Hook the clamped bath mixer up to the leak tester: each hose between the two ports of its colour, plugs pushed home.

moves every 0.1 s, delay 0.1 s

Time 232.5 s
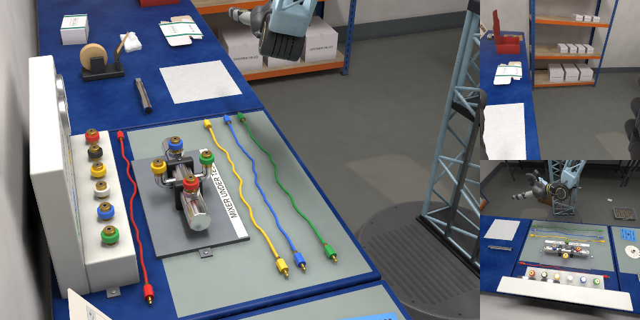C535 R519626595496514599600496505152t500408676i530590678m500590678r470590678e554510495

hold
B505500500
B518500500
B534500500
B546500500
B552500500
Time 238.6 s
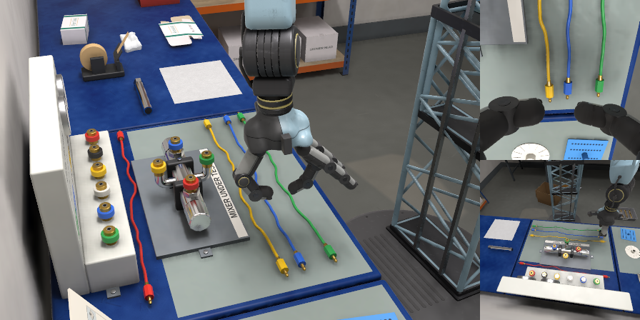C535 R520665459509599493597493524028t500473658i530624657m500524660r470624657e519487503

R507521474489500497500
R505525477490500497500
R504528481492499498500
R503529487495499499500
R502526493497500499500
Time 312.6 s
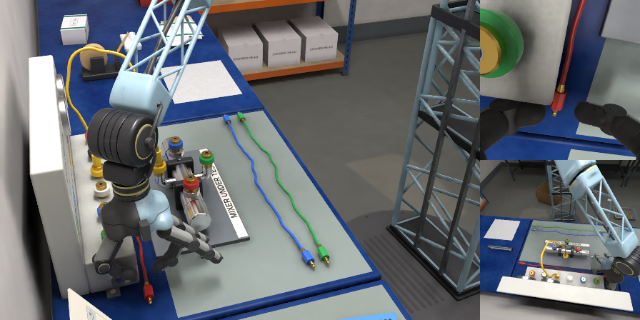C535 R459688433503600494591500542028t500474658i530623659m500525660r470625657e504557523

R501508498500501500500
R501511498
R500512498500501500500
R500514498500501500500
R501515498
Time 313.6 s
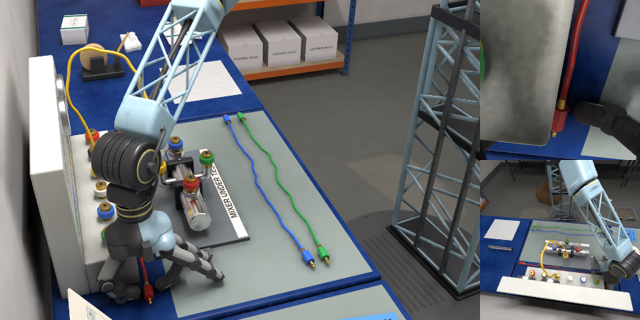C535 R459698432503600494592500540027t500474657i530623659m500524660r470625657e509566518

R500503500i500502498
Rt500499501
Ri500503498
Rt500501501m500499501
Rt500504501m500496501
Ri500501499
Rt500504501m500496501
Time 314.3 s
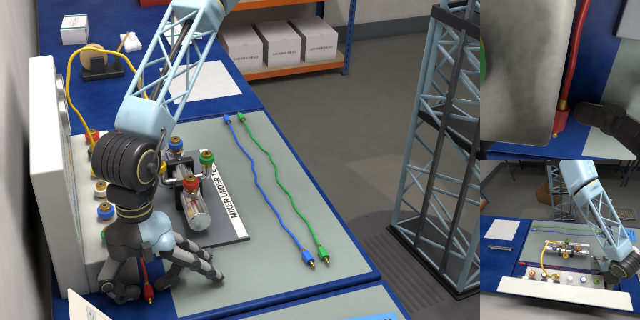C535 R459698431503600494592500540025t500475657i530624657m500523659r470625657e509566518

Rm500496501
Rt500502501m500496501
Rt500503501m500496501
Rm500496500
Rt500502498i500499501m500494497r500499501
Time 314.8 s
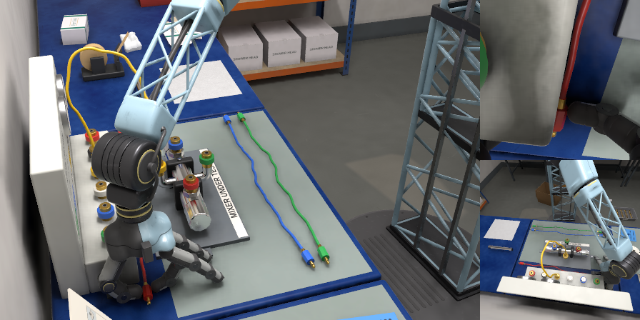C535 R459698431503600493592500540015t500479658i530625657m500517660r470625657e509566518

Rt500510494i500494505m500481489r500496504
Rt500518488i500493506m500471479r500493506
Rt500520488i500493506m500469478r500492506
R501500500t500521488i500492506m500469478r500492506
R500491501501500501500t500521488m500469479r500492506
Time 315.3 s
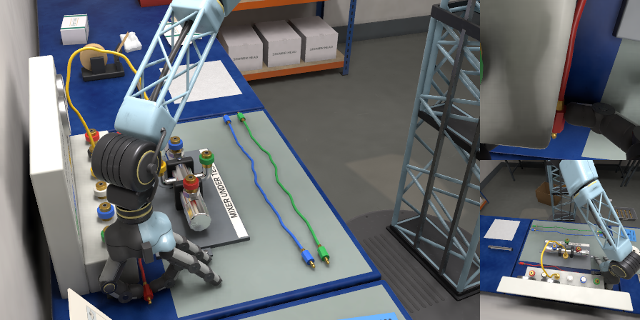C535 R459699432503600494592500540009t500481656i530622659m500513658r470618662e509566518

R500479502503500502500i500492506r500492505
R501466503506498504500i500492506r500492505
R504458504509497506500i500492505m500468478r500492505
R507455506513496510500i500492505r500492505
R510457509516496513500i500492505r500492505
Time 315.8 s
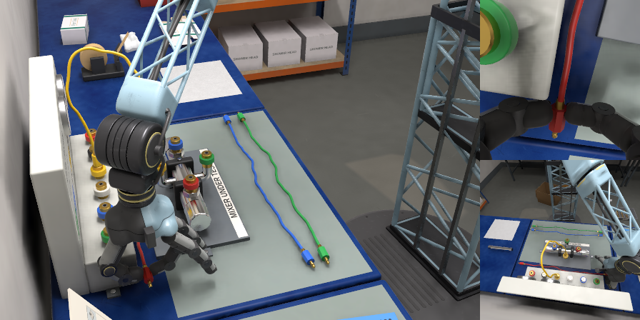C535 R460684433496600504591502542009t500482657i530609668m500514658r470605671e505548517

R511462513518497515500i500492505r500491504
R510468517518498517500i500492505r500493503
R510473521518498518500i500491504
R510477524518499518500
R509479527519500516500
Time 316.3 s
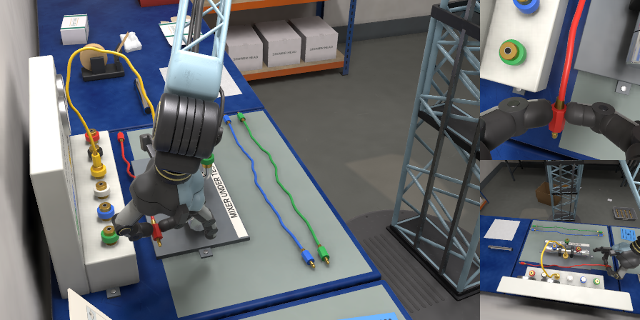C535 R464668441470591529586513549009t500481657i530598675m500514658r470595676e508529506

R509481530521501514500
R508483531523501512500
R509485531524501510500
R509486530525501507500
R509487530525500505500
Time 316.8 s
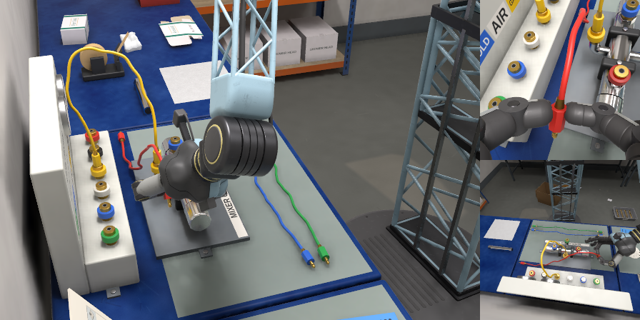C535 R468657457451565557583514554009t500482657i530595676m500514658r470595676e517524492

R508490530525499505500
R508492530525499506500
R508495528523499506500
R507498526520498507500
R506503524517498508500
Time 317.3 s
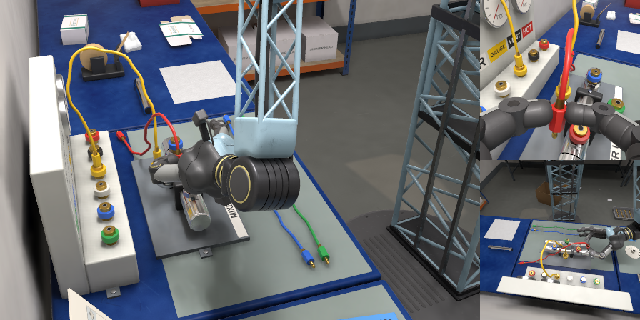C535 R472652473445532577581498559009t500482657i530595676m500514658r470595676e524533483

R506509521514498508500e516528486
R505517514510498506500e519530484
R503520508506499504500e516530488
R501514504
R500505502501500500500
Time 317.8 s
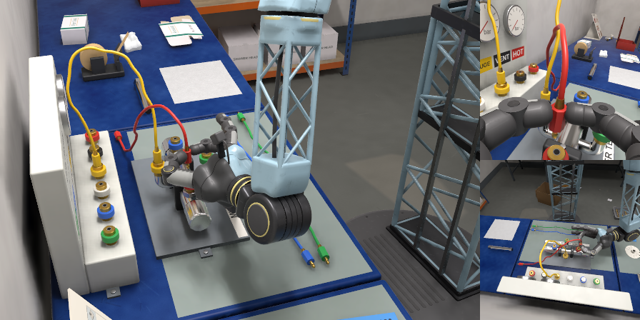C535 R475657483440508580579494560009t500482657i530595676m500514658r470595676e532548476

hold
hold
hold
hold
hold
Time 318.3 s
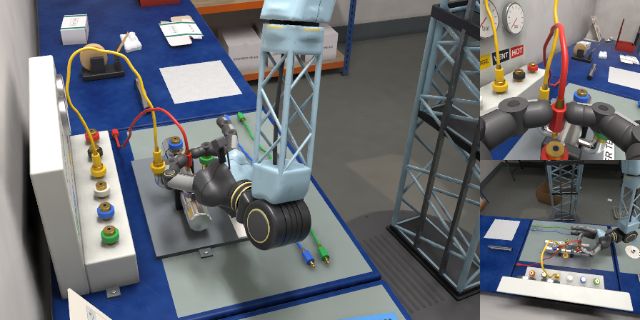C535 R475658483440507580579493560009t500482657i530595676m500514658r470595676e532549476

R500502500
R501504500501500499500
R502506501
R502506501501500499500
R501506500501500499500
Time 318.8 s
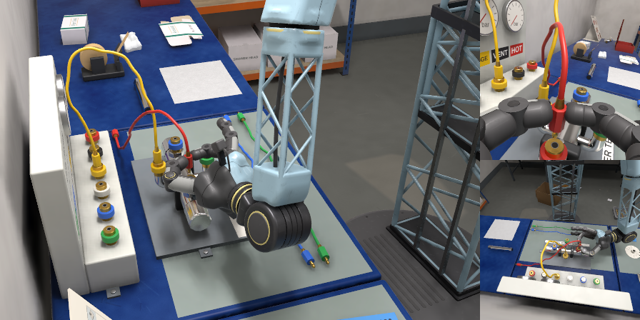C535 R475660483440507580579492560009t500482657i530595676m500514658r470595676e533551476

R500505500
R500505500
R500505501
R500505501
R500504500
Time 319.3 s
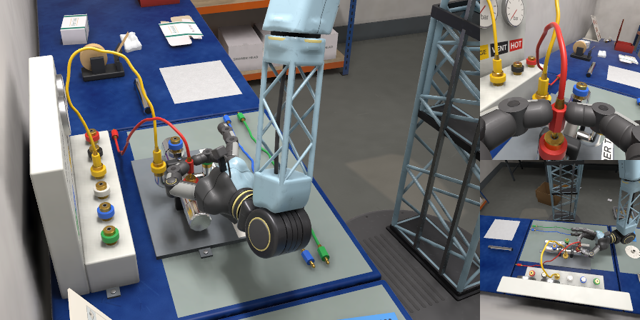C535 R476663483440507580579491560009t500482657i530595676m500514658r470595676e533554476

R500504500
R500506500
R500507501
R500507501
R501506501
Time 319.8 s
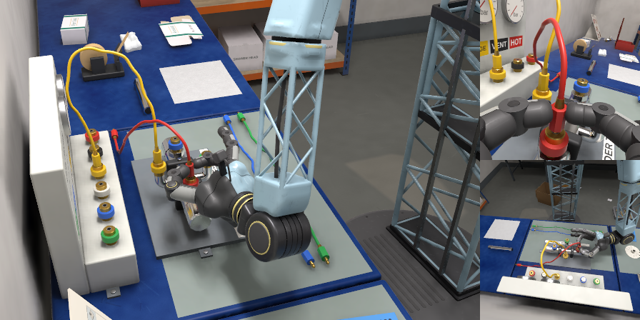C535 R476665483440507580579491560009t500482656i530595676m500514658r470595676e534556477

R501508501
R501509501
R501510501
R501512502
R501510501
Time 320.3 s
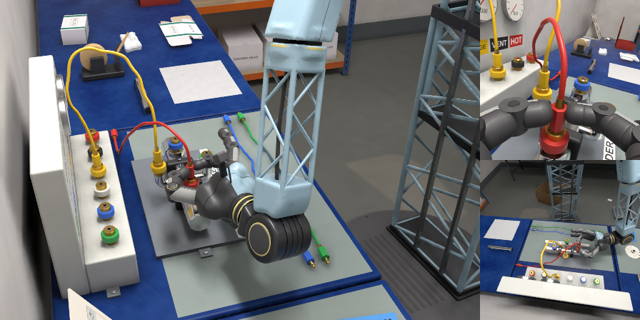C535 R476666483440507580579491560009t500482657i530595676m500514658r470595676e534558477

R501510501
hold
hold
hold
hold
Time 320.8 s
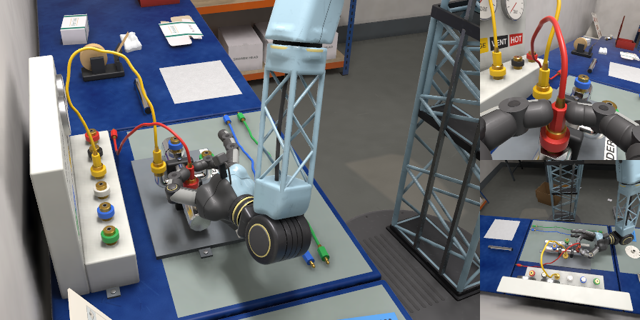C535 R476666483440507580579492560009t500482656i530595676m500514658r470595676e534558477

R501504501
R500500500t500516491m500474484
R500500500t500506497m500490496
Rt500499500m500499500
Rm500499500
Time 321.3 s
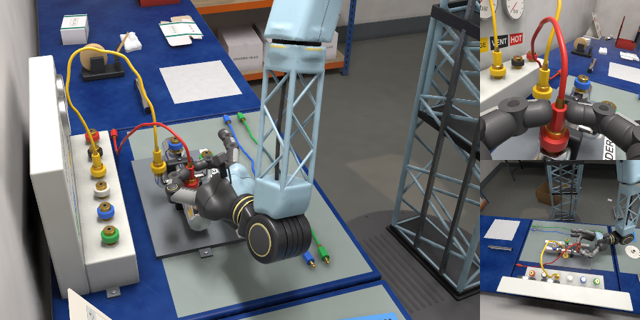C535 R476666483440507580579491560011t500481657i530595676m500515659r470595676e534557477

R499500501t500500499m500500499
Rt500500499
Rt500498499i500502499m500502499r500502499
Rt500496500m500504500
Rt500495500m500504500
Rt500497500i500503499r500503499
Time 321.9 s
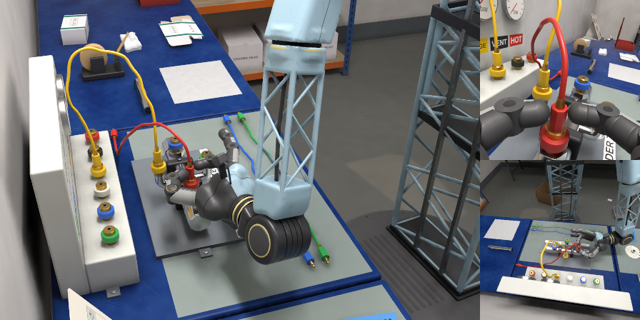C535 R476666483440507580579491560018t500477657i530596675m500519659r470596675e534558477

R502500499t500499501i500515492m500502501r500513493
R511498490499497499500t500498501i500520488m500504501r500517490
R520497482497494498500i500519488r500516490
R524495484495489497500i500514490r500513491
R522494493494485495500i500509493r500510492
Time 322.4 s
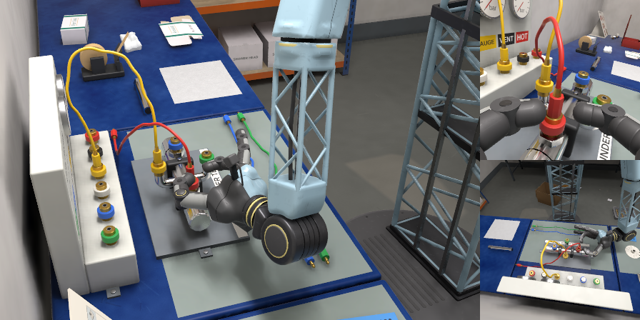C535 R481665478435510576575491565026t500474657i530617663m500523660r470615665e536555474

R517494503493482493500r500508494
R512495510493480493500
R509495514493479492500
R506496515494479491500i500501499
R504496516495479491500
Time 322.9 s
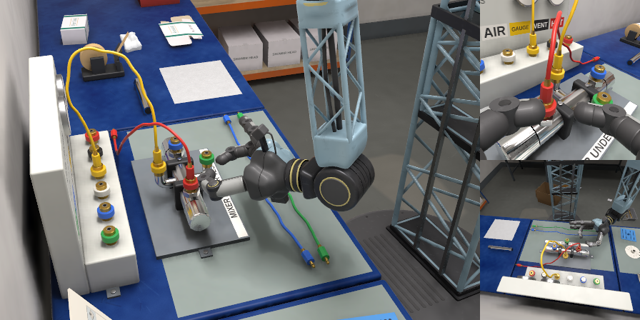C535 R488663481415527546546493589027t500473657i530624658m500524660r470624657e534534472

R502497517497478491500
R501496517497478491500
R499496517498478490500
R497497518499478490500
R495498519499477490500r500501499
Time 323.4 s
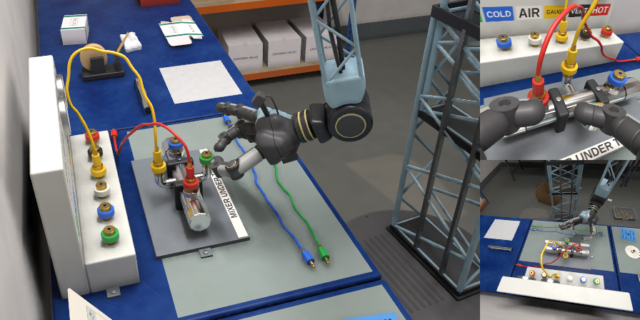C535 R488662489410544508506494600027t500473657i530624657m500524660r470624658e530519476

R494498519500477490500
R493498520501478490500
R491498519501478490500e483485525
R490498520502478490500
R488498521503478490500
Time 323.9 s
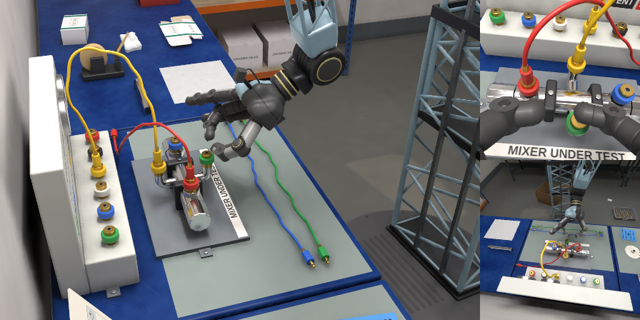C535 R485661498424559474464495593027t500473658i530624657m500524660r470623658e522510488

R485498521504479491500
R483499522505479491500e485482530
R481499523506479490500e487481530
R478500525508480490500
R475500527509480490500
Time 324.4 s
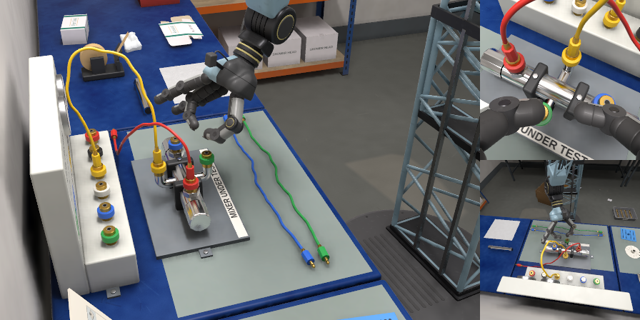C535 R479661510449574456432497573027t500473658i530624657m500524660r470623658e514501503

R473501528511481490500e491485527
R472502529512483491500e494490519
R469503530513484492500e498502503
R465505534515484491500e504519480
R461507537517484491500e507534467
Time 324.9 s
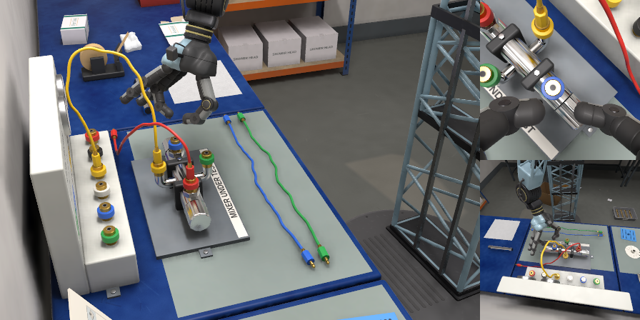C535 R464662526476589461412497547027t500473658i530624657m500524660r470623658e510495514

R458508536518484492500e504539474
R457510536519485494500e500539485
R457513536519485496500e499543489
R458515533519484497500
R460517528518483498500
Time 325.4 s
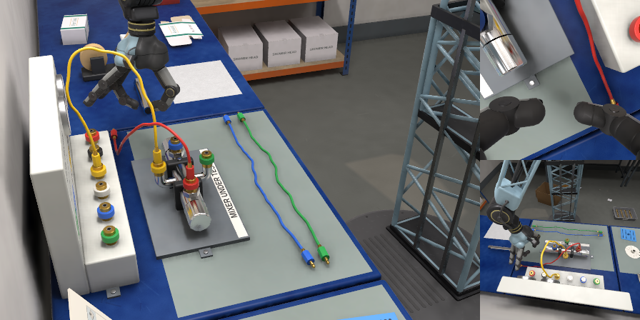C535 R442668547496599488402498519027t500473658i530624657m500524660r470623658e510515505

R463518525516482499500
R469520521514482500500e503549497
R474521516512484502500
R479525511510486502500
R483526508508488502500
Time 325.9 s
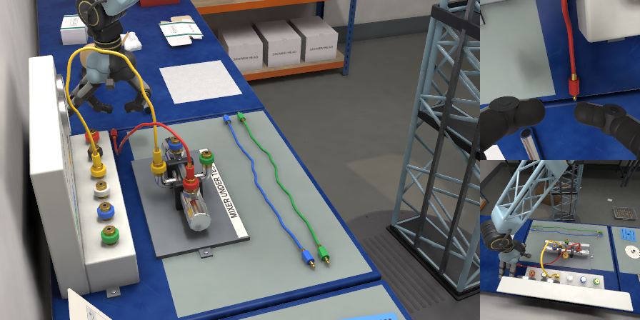C535 R425677559497599514401499488027t500473658i530624657m500524660r470623658e510541504

R490528506505491502500
R495525502502495502500
R499515500501498501500
hold
hold
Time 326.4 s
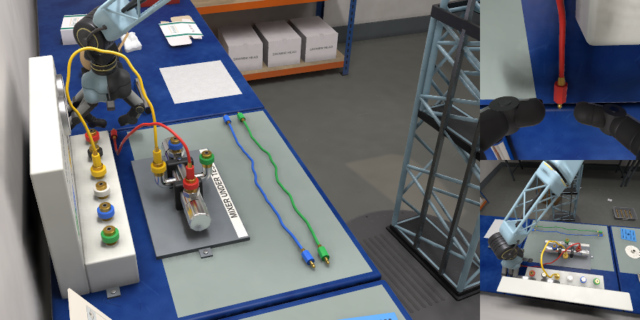C535 R420688561494598520403499477027t500473658i530624657m500524660r470623658e510554507

hold
R500504499
R499508499
R499512499
R499513500
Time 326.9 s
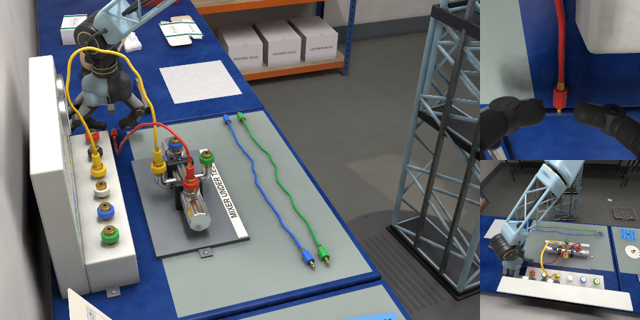C535 R420690561494598520403498477027t500473658i530624657m500524660r470623658e511556508

R499514499
R500514500
R500512499
R500510500
R500508500
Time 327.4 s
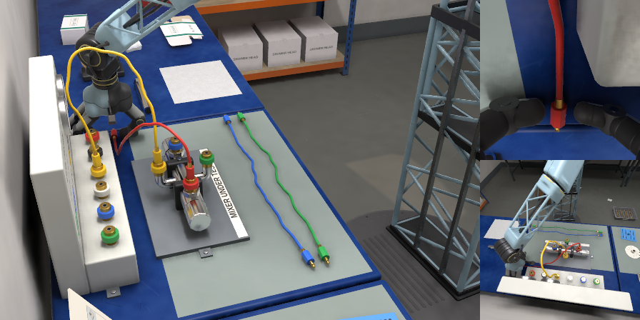C535 R420697561494598520403499477027t500473658i530624657m500524660r470623658e511562510

R500505500
R500505500m500501501
Rt500499502
hold
Rm500502502
hold
R500503500t500499503
Rt500500502m500500502
R500503500t500504501m500496501
R500503500
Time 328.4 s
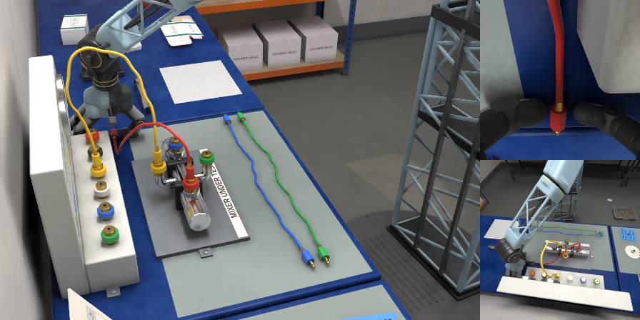C535 R420697561493598520403498477026t500474657i530625656m500523660r470623658e511562511

Rt500504501m500495501
Rt500503501m500496501
Rm500496501
Rt500503500m500495500
Rm500499500
